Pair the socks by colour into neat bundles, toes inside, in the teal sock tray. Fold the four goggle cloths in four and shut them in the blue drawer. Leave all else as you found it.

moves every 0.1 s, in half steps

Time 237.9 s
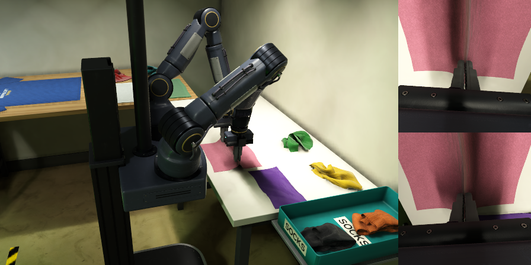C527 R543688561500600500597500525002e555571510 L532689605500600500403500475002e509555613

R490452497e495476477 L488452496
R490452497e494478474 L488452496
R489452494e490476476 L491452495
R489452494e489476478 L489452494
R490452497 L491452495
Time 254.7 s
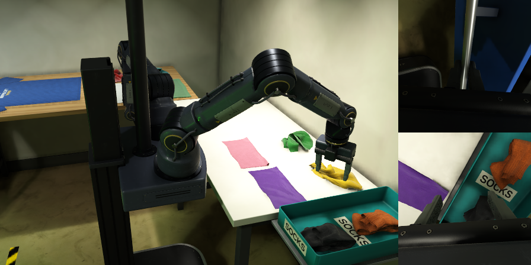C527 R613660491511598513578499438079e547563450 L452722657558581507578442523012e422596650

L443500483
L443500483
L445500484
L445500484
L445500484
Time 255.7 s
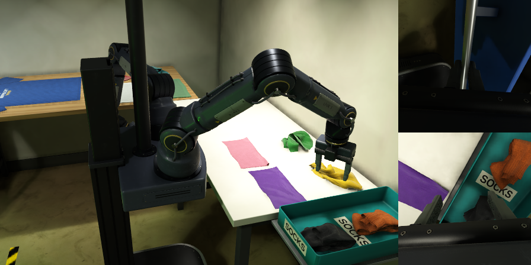C527 R613660491511598513578499438079e547563450 L428722649558581507578442523012e413599645

hold
L483500493
L471500491
L477500492
L493500496
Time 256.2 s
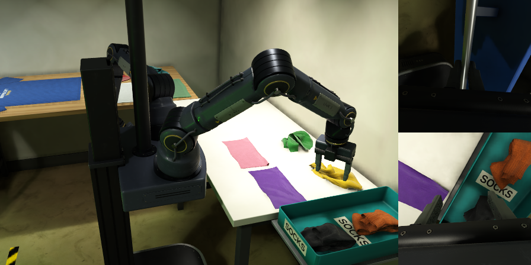C527 R613660491511598513578499438079e547563450 L424722648558581507578442523012e411599644

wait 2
L485500494
L473500490
L477500492
hold
L498500499
hold
L496500498
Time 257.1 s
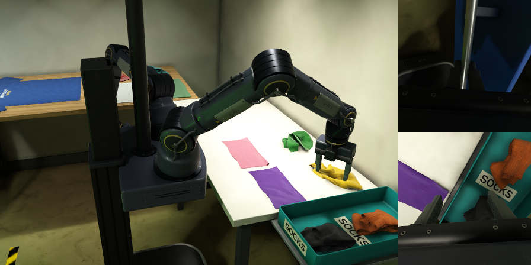C527 R613660491511598513578499438079e547563450 L421722647558581508578442523012e410600643

L485500494
L473500490
L477500492
hold
L496500498
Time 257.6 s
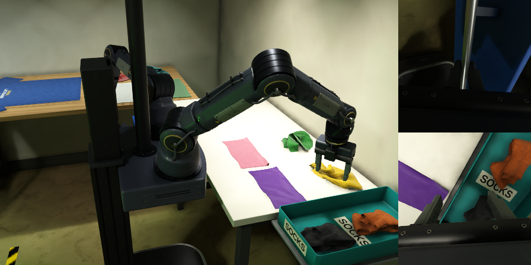C527 R613660491511598513578499438079e547563450 L417722646558581508578442523012e409600642

hold
L495500497
L483500493
L473500492
L477500492
hold
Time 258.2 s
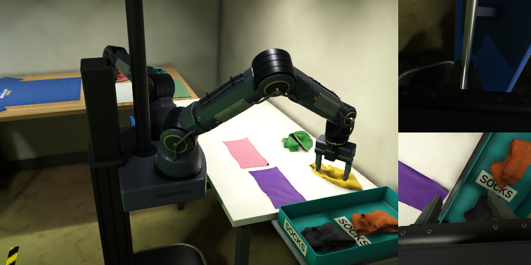C527 R613660491511598513578499438079e547563450 L414722645558581507578442523012e407601641

hold
hold
L498500499500498500519
hold
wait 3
L500500500500500500500
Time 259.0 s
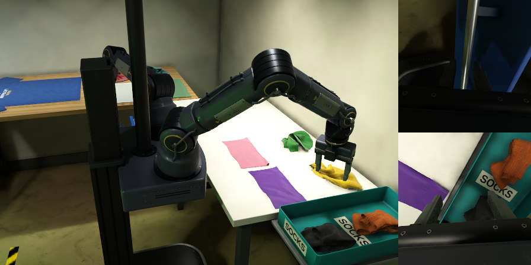C527 R613660491511598513578499438079e547563450 L413722645558581508578442523031e407601641

hold
hold
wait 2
L492492498
L484484496
L476476494e504486500
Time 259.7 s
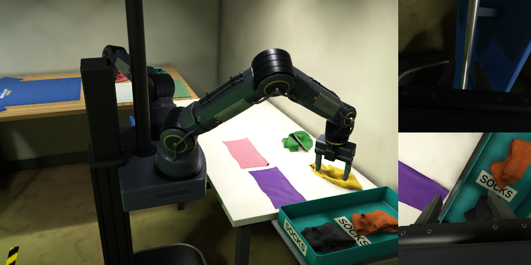C527 R613660491511598513578499438079e547563450 L412721645558581508578442523031e407600640

L473470495e512486507
L474464497e512480504
L482458499500500500504
L493444501502502505500
L505434503501506510506
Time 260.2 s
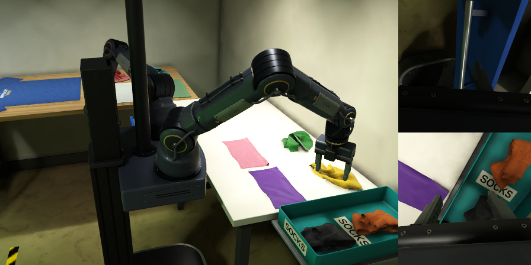C527 R613660491511598513578499438079e547563450 L407710644556582508580444523031e410592641

L515428506503510515500
L519430506504512518503
L527432508505514521500
L536434508504518522500
L553438508501520523500
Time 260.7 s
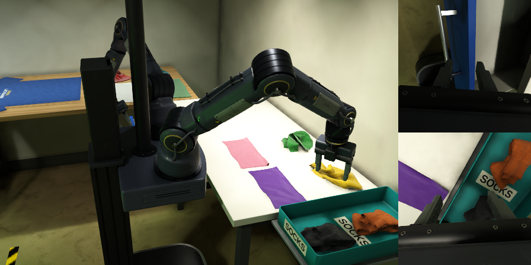C527 R613660491511598513578499438079e547563450 L412693646543590505589457512040e426569638

L568444509502522522500
L579454506501522519500
L587458504500522516503
L589464500499522515500
L590470498500520513504
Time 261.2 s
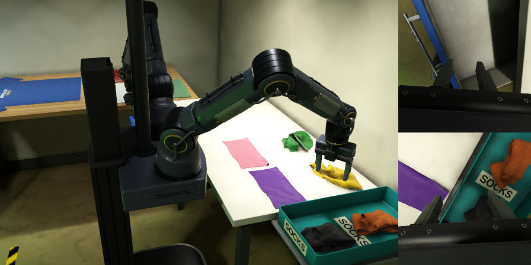C527 R613660491511598513578499437079e547563450 L436678648524597499597476490041e447550629

L590474497501520512500
L593478496499522511500
L595484492501524507500
L595490488502526505500
L595494481503528504500
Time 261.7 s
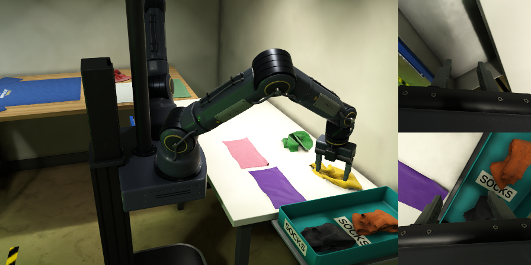C527 R613660491511598513578499438079e547563450 L462673647513599495594486469044e457543620

L594498474503528504500
L590500464503526504500
L590500460505528503500
L587500454504528502500
L584500450504526502500
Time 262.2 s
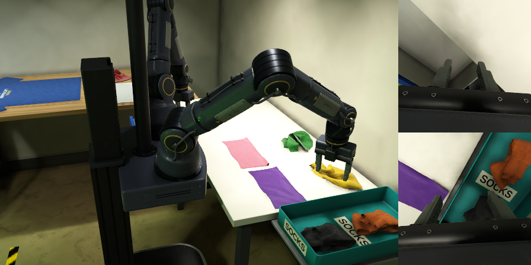C527 R613660491511598513578499438079e547563450 L487673637508600496582491444044e464542618

L582500449504524502500
L582500445503524504500
L582502442503526504500
L580502441504526502500
L575502441502524501500
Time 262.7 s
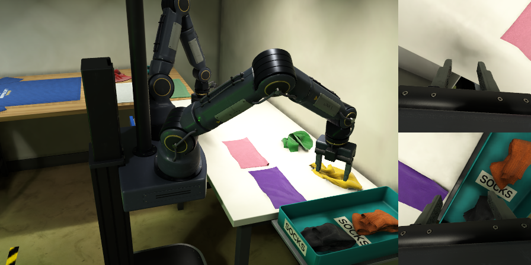C527 R613660491511598513578499437079e547563450 L511674622504600498567496426044e481542614

L576502439502524501500
L576504439503524504500
L577504437503526504500
L574504442501524503500
L570506447501522503500
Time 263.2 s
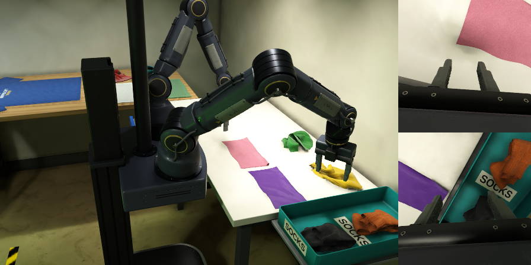C527 R613660490511598513578500438079e547563450 L530675607500600500549500413044e498545606

L560514453500518500500
L551522457500516500500
L543528462500516500500
L541532466499514497500
L541536466499514497500
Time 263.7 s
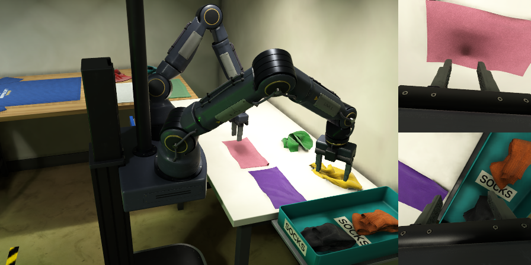C527 R613660490511598513578500438079e547562450 L547682594499600500533501406044e513552600

L540538465499514497500
L529530472498510499500
L519520481500506500500
L509510491501504498500
hold
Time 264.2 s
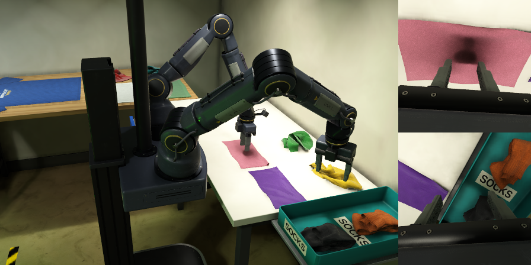C527 R613660490511598513578500438079e547562450 L554689588500600500525500403044e522559595

hold
hold
hold
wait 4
L497502501
L499508502
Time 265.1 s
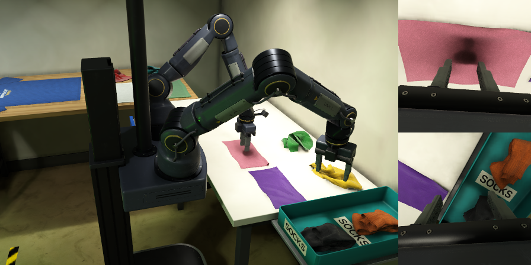C527 R613660490511598513578500438079e547562450 L554690588500600500525500403044e522559595

L499514502
L498516499
L498518499
L500518500
L500514500
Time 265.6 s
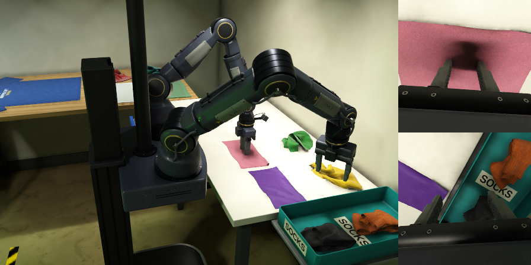C527 R613660490511598513578500438079e547562450 L554694588500600500525500403044e525563595

L499508502
L497504501
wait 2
L497502501500500500490
L497502501500500500490
L497502501500500500490
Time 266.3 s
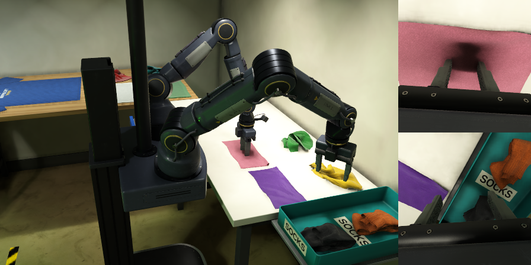C527 R613660490511598513578500438079e547563450 L555695587500600500525500403041e526564595

hold
L497502501500500500495
hold
L497502501499500502490
L497502501499500502490
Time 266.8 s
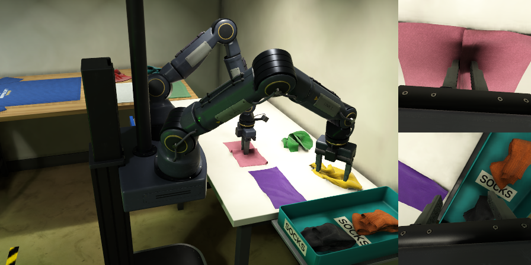C527 R613660490511598513578500438079e547563450 L555695588500600500525500403020e526564595

L497502501500500500495
hold
hold
hold
L496502500500500500492
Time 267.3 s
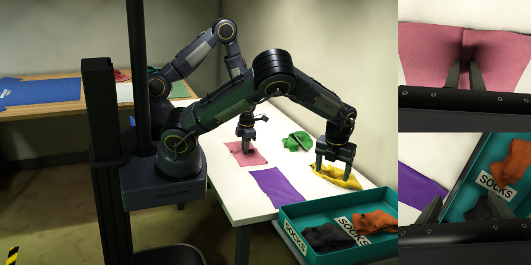C527 R613660490511598513578500438079e547563450 L555695587500600500525500403010e526564595

L496502500500500500492
hold
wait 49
L496492503
L496480503
L497466501
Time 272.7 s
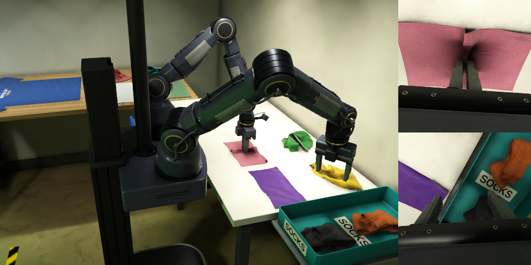C527 R613660490511598513578500438079e547563450 L555694588500600500525500403006e524562595

L498454499500500500495
L498450499
L497450501
L497452501
L497450501
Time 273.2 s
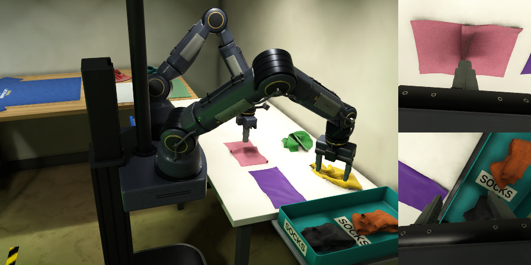C527 R613660490511598513578500438079e547562450 L554680588500600500525500403000e515554597

L497452501
L498470499
hold
hold
L499506502500500500519
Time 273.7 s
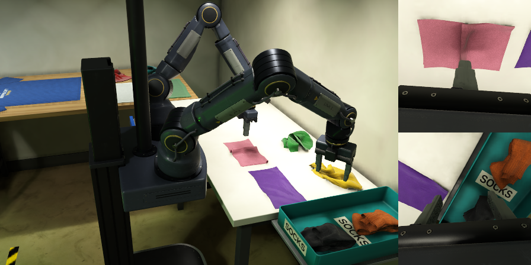C527 R613660490511598513578500438079e547563450 L554673587500600500525500403000e511550597

L499512502500500500540
L497522501500500500540
L497528501500500500540
L497530501500500500540
L499530502501500498535
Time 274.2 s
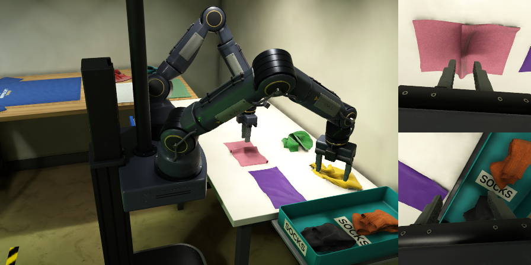C527 R613660490511598513578500438079e547563450 L555680587499600500525500403038e515554597

L499532502
L498530499498500499508
L497524501
L497516501500500500500
hold
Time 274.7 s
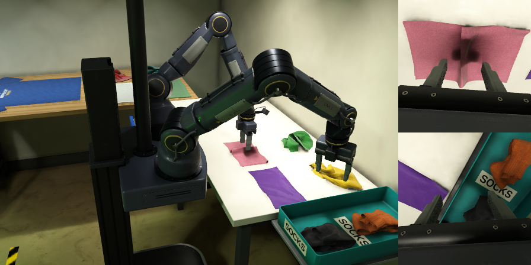C527 R613660490511598513578500438079e547562450 L555687588500600500525500403060e520558596

hold
hold
L500504500500500500493
L500508500500500500482
L500512500
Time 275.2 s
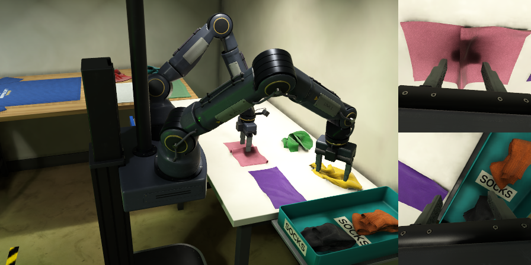C527 R613660490511598513578500438079e547562450 L555688587500600500525500403060e521559596

L500514500
L499516502
L497516501
L497516501
L497516501
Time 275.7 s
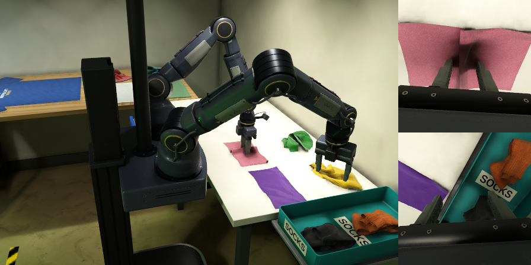C527 R613660490511598513578500438079e547562450 L555693587500600500525500403042e525562595

L497514501
L498510499
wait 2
L497500501500500500490
L497500501500500500490
L497500501500500500490
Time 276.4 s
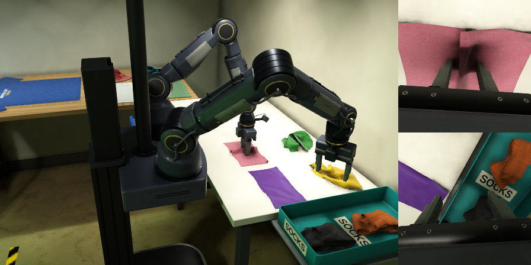C527 R613660490511598513578500438079e547563450 L555695587500600500525500403042e526564595

hold
L497500501500500500490
hold
hold
hold
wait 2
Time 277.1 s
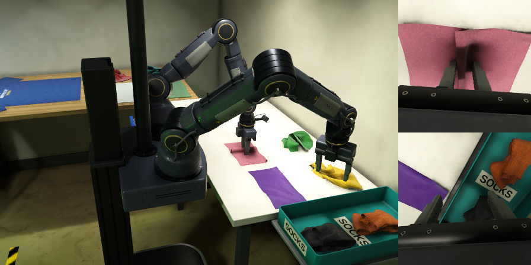C527 R613660490511598513578500438079e547563450 L555695587500600500525500403027e526564595

L500500500500500500490
L500500500500500500490
L497502501500500500497
hold
hold
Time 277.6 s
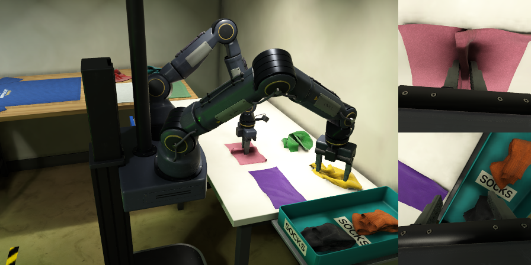C527 R613660490511598513578500438079e547562450 L555695587500600500525500403017e526564595

hold
hold
hold
L497500501500500500493
L497500501500500500493
L499502502500500500495
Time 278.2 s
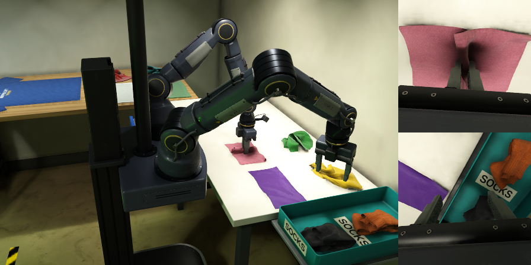C527 R613660490511598513578500438079e547563450 L555695587500600500525500403010e526564595

L500500500500500500495
L498500499498500499495
hold
hold
L497496501
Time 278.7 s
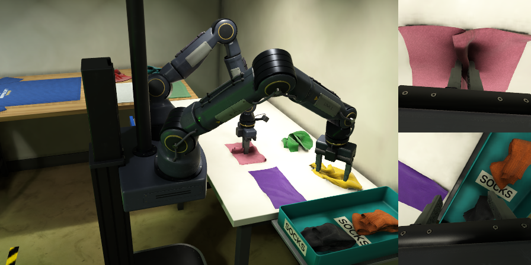C527 R613660490511598513578500438079e547563450 L555695587500600499525499403009e526564595

L497490501
L497484501
L499478502
L499476502
L497478501
